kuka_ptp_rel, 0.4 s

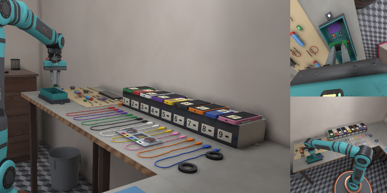R joints -67 -1 108 0 73 -34, 287 531 90, 1 0 -100, -98 -20 -1, 18. Camera 289 -1099 360, 29 94 -20, 96 -29 5

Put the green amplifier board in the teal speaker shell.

PTP_REL {A1 -3.78, A2 4.52, A3 -4.23, A4 0.38, A5 -0.14, A6 -3.87}
GRIP(12.7)
